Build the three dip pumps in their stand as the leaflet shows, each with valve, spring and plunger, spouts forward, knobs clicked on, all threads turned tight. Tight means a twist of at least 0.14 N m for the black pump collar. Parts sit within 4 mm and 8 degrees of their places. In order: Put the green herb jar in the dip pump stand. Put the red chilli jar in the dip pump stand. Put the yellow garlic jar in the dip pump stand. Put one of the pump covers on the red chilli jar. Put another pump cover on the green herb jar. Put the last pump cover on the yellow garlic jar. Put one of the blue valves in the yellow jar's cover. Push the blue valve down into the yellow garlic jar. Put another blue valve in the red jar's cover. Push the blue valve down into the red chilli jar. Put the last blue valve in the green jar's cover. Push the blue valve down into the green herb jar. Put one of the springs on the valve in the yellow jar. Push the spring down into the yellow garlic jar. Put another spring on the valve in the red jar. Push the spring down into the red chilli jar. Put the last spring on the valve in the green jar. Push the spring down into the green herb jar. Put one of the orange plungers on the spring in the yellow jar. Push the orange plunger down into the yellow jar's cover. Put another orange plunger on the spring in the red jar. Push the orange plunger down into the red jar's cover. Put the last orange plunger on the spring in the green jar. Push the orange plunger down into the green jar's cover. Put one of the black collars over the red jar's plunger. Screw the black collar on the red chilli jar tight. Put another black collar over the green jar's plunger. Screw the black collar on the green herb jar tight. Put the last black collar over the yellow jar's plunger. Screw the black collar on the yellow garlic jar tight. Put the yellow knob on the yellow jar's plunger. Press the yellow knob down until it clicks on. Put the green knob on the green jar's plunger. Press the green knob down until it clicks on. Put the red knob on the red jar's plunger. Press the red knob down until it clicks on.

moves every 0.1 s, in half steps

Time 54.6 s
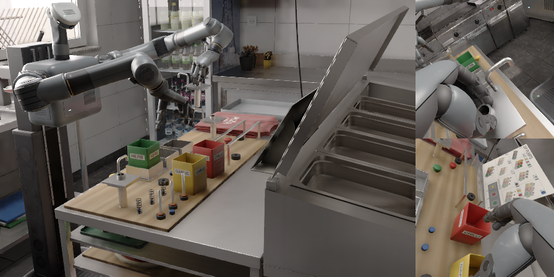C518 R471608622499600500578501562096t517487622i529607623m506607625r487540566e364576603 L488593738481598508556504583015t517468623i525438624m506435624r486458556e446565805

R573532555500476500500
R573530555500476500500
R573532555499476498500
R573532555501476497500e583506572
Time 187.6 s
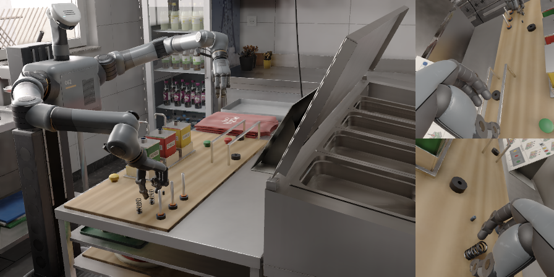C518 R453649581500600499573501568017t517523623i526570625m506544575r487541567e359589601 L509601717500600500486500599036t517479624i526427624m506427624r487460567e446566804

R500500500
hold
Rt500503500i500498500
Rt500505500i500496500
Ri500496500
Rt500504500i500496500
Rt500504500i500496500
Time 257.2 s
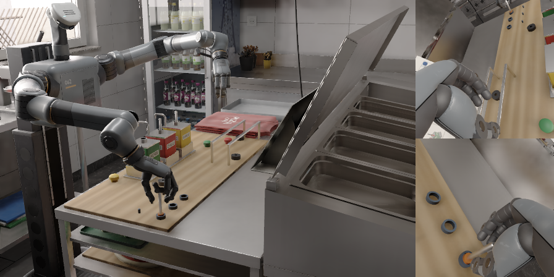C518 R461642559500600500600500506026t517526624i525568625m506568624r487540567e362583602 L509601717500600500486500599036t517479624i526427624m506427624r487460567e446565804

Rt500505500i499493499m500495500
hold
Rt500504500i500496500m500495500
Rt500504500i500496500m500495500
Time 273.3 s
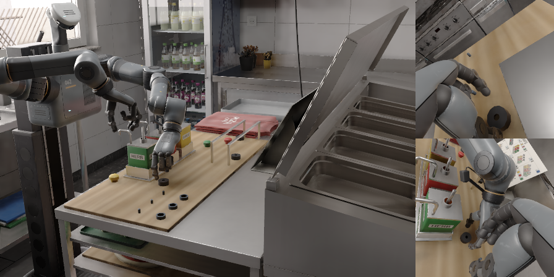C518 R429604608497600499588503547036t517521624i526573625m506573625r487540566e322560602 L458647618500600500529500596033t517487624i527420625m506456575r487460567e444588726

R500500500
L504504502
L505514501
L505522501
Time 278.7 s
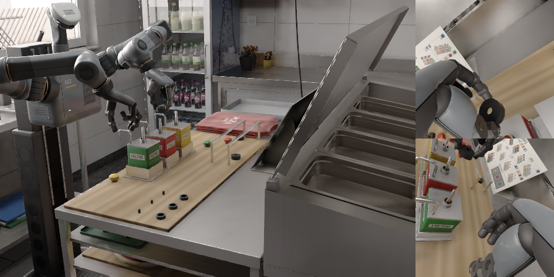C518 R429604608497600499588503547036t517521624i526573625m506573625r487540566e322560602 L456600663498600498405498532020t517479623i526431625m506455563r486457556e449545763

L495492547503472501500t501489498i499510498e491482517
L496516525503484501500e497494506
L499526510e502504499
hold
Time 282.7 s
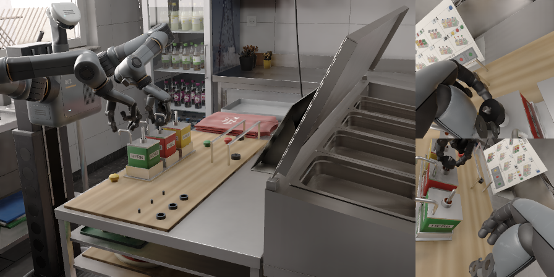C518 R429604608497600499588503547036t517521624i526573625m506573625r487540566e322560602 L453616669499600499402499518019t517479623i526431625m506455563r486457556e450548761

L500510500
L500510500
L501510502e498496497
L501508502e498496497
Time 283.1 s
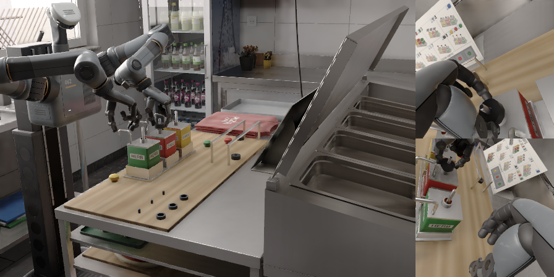C518 R429604608497600499588503547036t517521624i526573625m506573625r487540566e322560602 L453618669499600499402499518019t517479623i526431625m506455563r486457556e450549761

L498508501
L498510501
L500510500
L500510500
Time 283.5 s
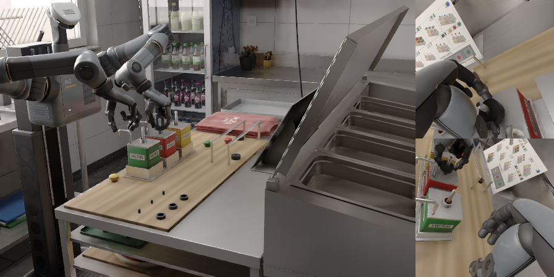C518 R429604608497600499588503547036t517521624i526573625m506573625r487540566e322560602 L453620669499600499402499518019t517479623i526431625m506455563r486457556e451549760

L500508500
hold
L500498500
hold
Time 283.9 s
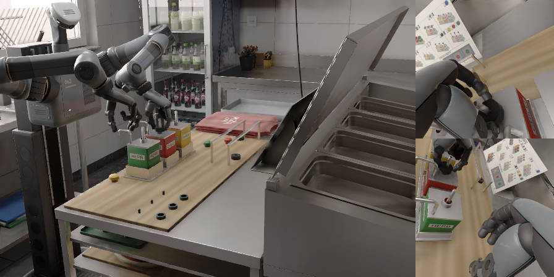C518 R429604608497600499588503547036t517521624i526573625m506573625r487540566e322560602 L453621669499600499402499518019t517478623i526431625m506455563r486457556e451550760

hold
hold
hold
hold
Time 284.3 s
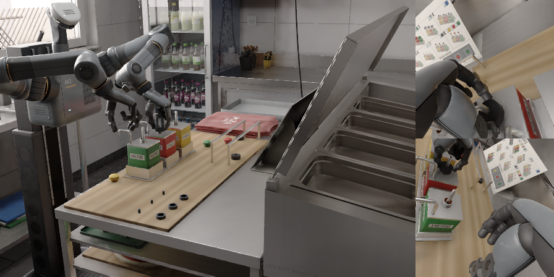C518 R429604608497600499588503547036t517521624i526573625m506573625r487540566e322560602 L453621669499600499402499518019t517478623i526431625m506455563r486457556e451550760

L501498502502516499500
L501498502500536500500
L503498501500560500500
L502500499500582500500e506512570
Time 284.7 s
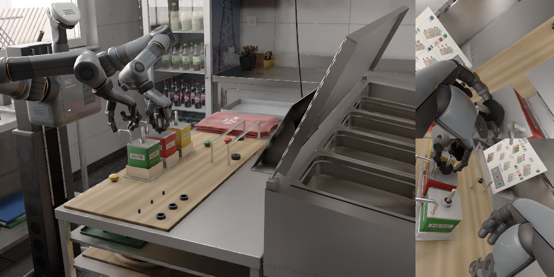C518 R429604608497600499588503547036t517521624i526573625m506573625r487540566e322560602 L453621668499600500409499542019t518478623i526431625m506455563r486457556e452551766

L502500499498592501500
L500500500498594501500
L500498500498590501500e496506549
L500500500498586501500
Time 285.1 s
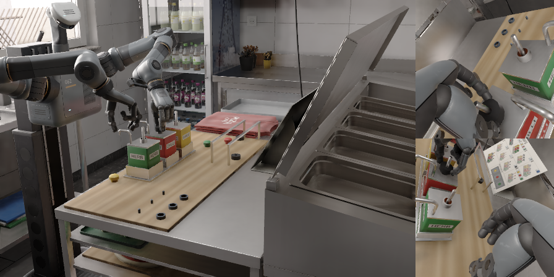C518 R429604608497600499588503547036t517521624i526573625m506573625r487540566e322560602 L453621668500600500456500590019t518478623i526431625m506455563r486457556e452554779

L499500498498584501500
L499500498498580501500t500490499e509524499
L496500498498580501500e522564490
L497500499500588500500e527584475
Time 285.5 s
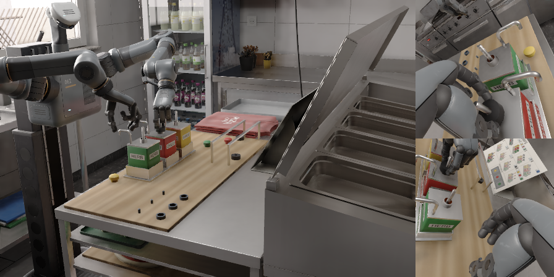C518 R429604608497600499588503547036t517521624i526573625m506573625r487540566e322560602 L453621667500600499515501599019t517478624i526431625m506455563r486457556e454560780

L497500499501594502500
L497500499498596501500
L495500499498578501500
L496500500500540500500
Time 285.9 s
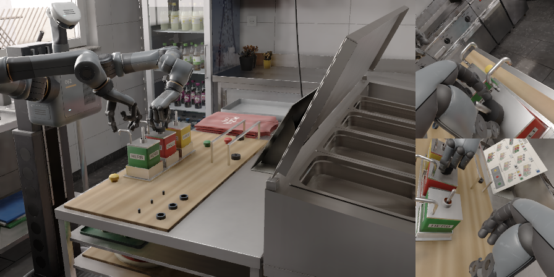C518 R429604608497600499588503547036t517521624i526573625m506573625r487540566e322560602 L453621667499600499572501569019t516478624i525431625m506455563r486457556e458573769

hold
hold
hold
L500502500t503490498i499509498
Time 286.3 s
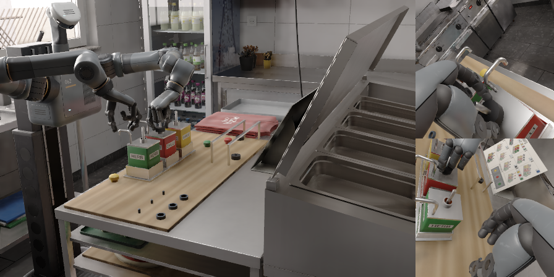C518 R429604608497600499588503547036t517521624i526573625m506573625r487540566e322560602 L453621667500600499575501566019t516478624i525432625m506455563r486457556e458573768

L500506500500496500500t501496499i499504499e499494503
L500508500500482500500t500501500i500499500e499492514
L500508500500466500500e498490529
L501508502500440500500t500501500i500498500e494472545
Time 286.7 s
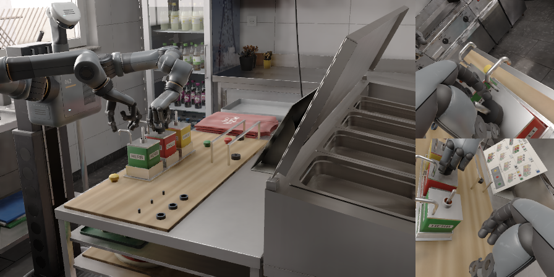C518 R429604608497600499588503547036t517521624i526573625m506573625r487540566e322560602 L453621667500600500566500575021t515481624i526431625m506455563r486457556e457572771

L504504502500418500500t500501500i500498500e486450556
L505500504500412500500t501503500i501496500e481438548
L503498505500416500500t501504500i500495500m500501505r500502504
L500498504499418498500t501503500i500495500m500502507r500501505
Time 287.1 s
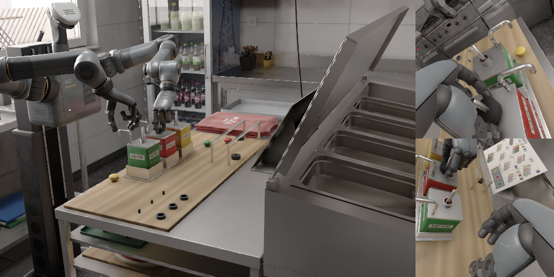C518 R429604608497600499588503547036t517521624i526573625m506573625r487540566e322560602 L453622668499600501511500599026t516483624i526426625m506455564r487458557e454560780

L499500503499418498500t501501500i500497500m500501508r500501505e496498514
L498500501498416501500i500499500m500500506r500501506e511540503
L501500502498410501500m500499505r500501505e515546482
L501498502499400498500r500501504
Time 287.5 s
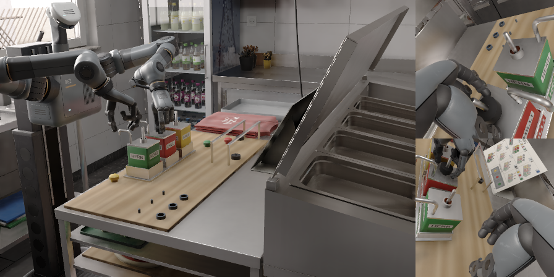C518 R429604608497600499588503547036t517521624i526573625m506573625r487540566e322560602 L453622669499600500450499586028t516484624i526423625m506456573r487460565e455564780

L498498501501392497500
L496498500502388499500m500500501e502484411
L496498500502402499500
L498498501502444499500
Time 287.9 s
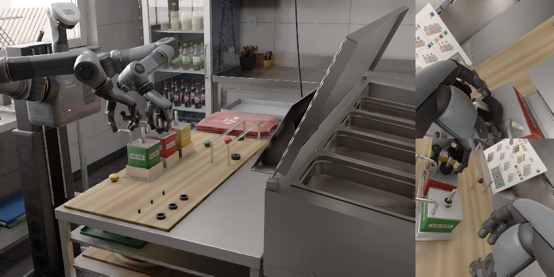C518 R429604608497600499588503547036t517521624i526573625m506573625r487540566e322560602 L453622669499600499403499526028t516484624i526423625m506456575r487460566e456563764

L501498502502482499500
hold
hold
hold
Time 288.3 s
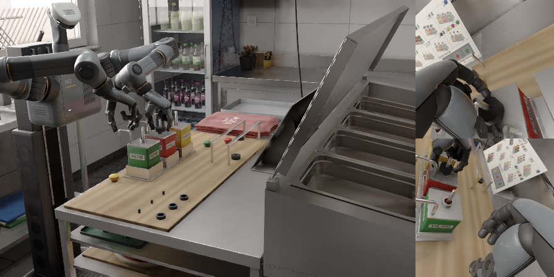C518 R429604609497600499588504547036t517521624i526573625m506573625r487540566e322560602 L453622669499600499402499518028t516484624i526423625m506456575r487460566e456563761

hold
L499502498
hold
hold
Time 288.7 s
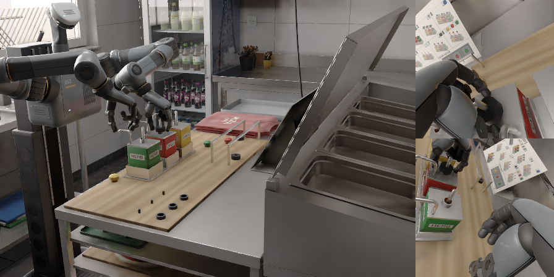C518 R429604608497600499588503547036t517521624i526573625m506573625r487540566e322560602 L453622669499600499402499519028t516484624i526423625m506456575r487460566e455563761

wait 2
L500498500t501496500i500503500
Lt500495500i499504500
L502496499t500495500i499504500
L502496499500502500500t500495500i500504500
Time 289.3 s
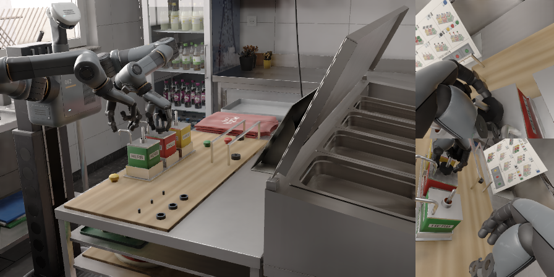C518 R429604608497600499588503547036t517521624i526573625m506573625r487540566e322560602 L453622669499600499402499518022t517480624i526427625m506456575r487460566e455563761

L500498500t500496500i500504500
L501500502500504500500t500501500i499504500
L500500500500518500500t500497499i500502499
L500500500500536500500t501492498i500506498m500500498r500500498
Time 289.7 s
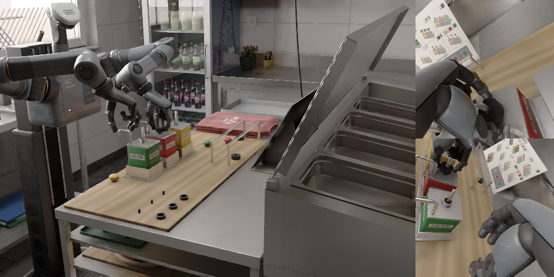C518 R429604608497600499588503547036t517521624i526573625m506573625r487540566e322560602 L453622669499600500403499525021t517480624i526429625m506456575r487460566e456563763

L502500499498566501500t501486497i499510497m500500497r500500497
L502500499498594501500t500489498i499509498e499508579
L502500499498608501500t501489498i499510498m500500497r500500497
L503500498498610501500m500500497r500500497
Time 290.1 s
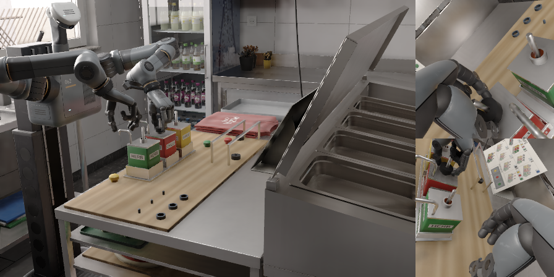C518 R429604609497600499588503547036t517521624i526573625m506573625r487540566e322560602 L453622668499600500436499577018t516477623i526429624m506456572r487460563e456565777

L502498496498600501500m500500497e491490537
L502498496498588501500m500500497r500500497
L501498497498584501500
L500500496498584501500m500500497r500499497
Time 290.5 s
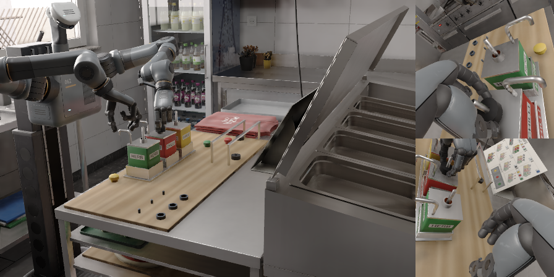C518 R429604608497600499588503547036t517521624i526573625m506573625r487540566e322560602 L453622668500600500500500600018t517478623i526430624m506456568r487460560e455564782

L497500495498586501500e516562468
L495498496499594503500m500500497r500499498e519588448
L495500496499602503500
L495498496499578503500
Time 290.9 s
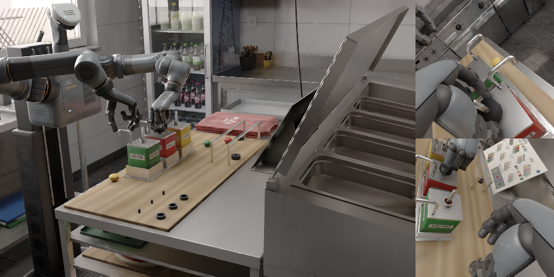C518 R429604609497600499588504547036t517521624i526573625m506573625r487540566e322561602 L453622667500600499564501577018t517478623i526430624m506456565r487459557e458578772

L494498497499536503500m500499498r500499499
hold
L498498501
Lt501490498i500508498r500499500
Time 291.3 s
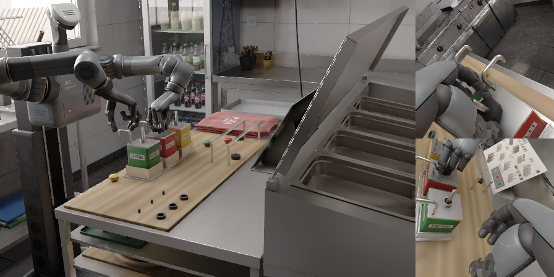C518 R429604609497600499588503547036t517521624i526573625m506573625r487540566e322561602 L453622667499600499575502566019t516478623i526430624m506455563r486458556e458580768

Lt501496499i500504499
L499498498502498499500t500501500i500499500r500501500
L500498500502488499500t500501500r500501500
L501498502500472500500t500501500i500498500
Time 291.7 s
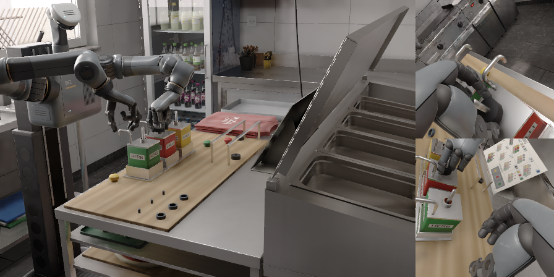C518 R429604608497600499588503547036t517521624i526573625m506573625r487540566e322561602 L453622667499600500572501569021t516480623i526429624m506455563r487458556e458580768

L502500503500446500500t500502500i500498500
L502500503502418499500t500503500i500497500
L502500503500406500500
L500498504500408500500m500501502r500500502
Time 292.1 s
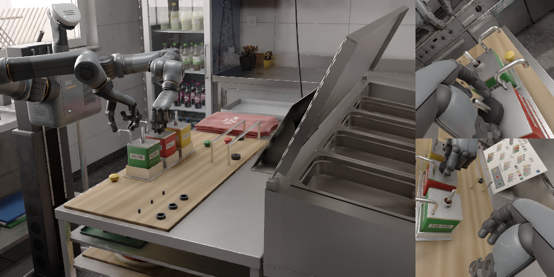C518 R429604608497600499588503547036t517521624i526573625m506573625r487540566e322561602 L453622668499600500527500596025t516482623i526426624m506455563r487458556e457575779

L499500503500410500500i500499500m500501507r500501505
L499502503500406500500m500502507r500501507
L499500503500400500500i500499500m500501507r500502506
L499498503501396497500m500500506r500501505
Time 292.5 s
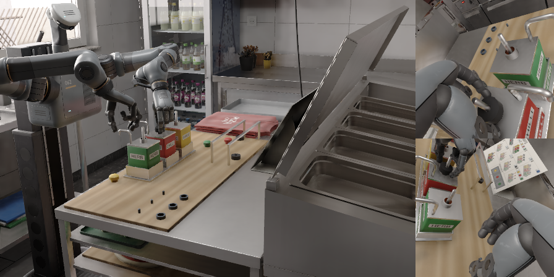C518 R429604608497600499588503547036t517521624i526573625m506573625r487540566e323561602 L453622669498600500458499591025t516483623i526425624m506457570r487460563e456571781

L499498503501392497500
L498500501502388499500r500500502
L498500501502390499500
L498500501501426497500
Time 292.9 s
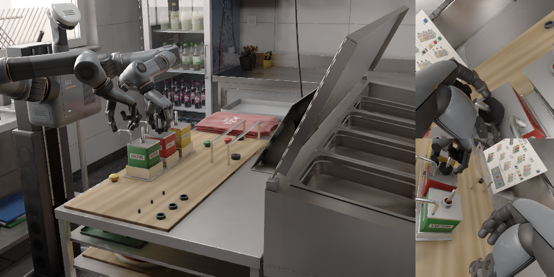C518 R429604608497600499588504547036t517521624i526573625m506573625r487540566e322561602 L453622669499600499405499532026t516483623i526425624m506456574r487460566e457571765

L498498501501470497500
hold
hold
hold
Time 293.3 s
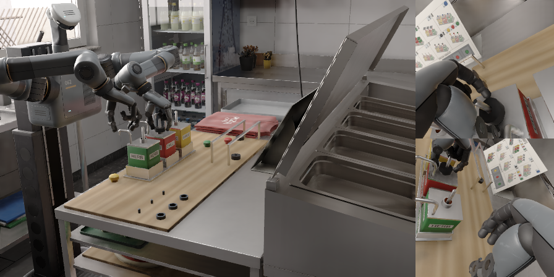C518 R429604609497600499588503547036t517521624i526573625m506573625r487540566e322561602 L453621669500600499402500519026t516483623i526425624m506456574r487460566e457571762

hold
L499502498t501496500i500503500
Lt501495500i500504500
L500502500501502502500
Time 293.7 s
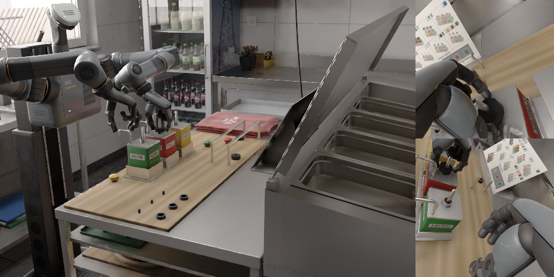C518 R429604608497600499588503547036t517521624i526573625m506573625r487540566e322561602 L453622669500600499402500519022t517480623i526427624m506456574r487460566e457572762

L500502500t500496500i500503500
L500502500500502500500t500501500i500503500
L500500500500504500500t500501500i500499500
L500500500500516500500t501496500i500503500
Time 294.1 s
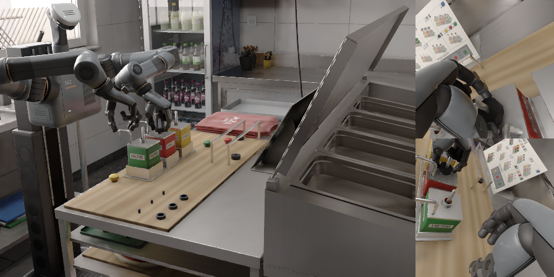C518 R429604608497600499588503547036t517521624i526573625m506573625r487540566e322561602 L453622669499600500402499521021t517480624i526429625m506456574r487460566e457572762

L500500500500536500500t501491499i500507499m500500497r500499498
L503500501498566501500t501488498i499511498r500500497e502500564
L503502498498594501500m500500497
L503502498498608501500t500487497i499511497m500500497r500500497
